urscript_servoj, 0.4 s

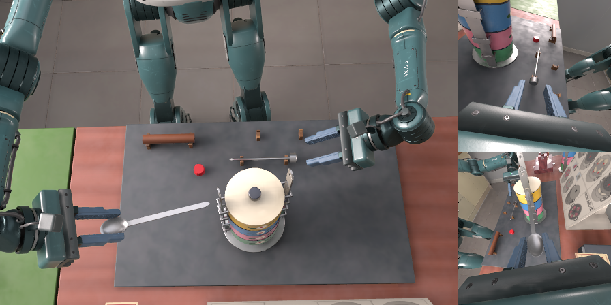R joints 79 21 -37 33 -86 104 -82, 620 -186 221, -7 77 -63, 100 9 0, 31. L joints 41 43 -35 79 -73 87 -80, 485 199 65, -11 -80 -59, -99 14 -1, 39. Torso joints 402. Base. Camera 841 1 1004, -38 3 -93, 15 99 -3
servoj([1.3853, 0.3746, -0.6431, 0.5717, -1.4944, 1.8084, -1.4276]) # right
rq_move(184) # right
servoj([0.7178, 0.7590, -0.6187, 1.3733, -1.2687, 1.5245, -1.3898]) # left
rq_move(164) # left
set_torso([0.402])
set_base([0.000, 0.000, 0.0000])

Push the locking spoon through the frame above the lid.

servoj([1.3859, 0.3628, -0.6460, 0.5722, -1.4947, 1.8051, -1.4248]) # right
rq_move(254) # right
servoj([0.7148, 0.7618, -0.6189, 1.3775, -1.2716, 1.5211, -1.3875]) # left
set_base([0.000, 0.000, 0.0003])
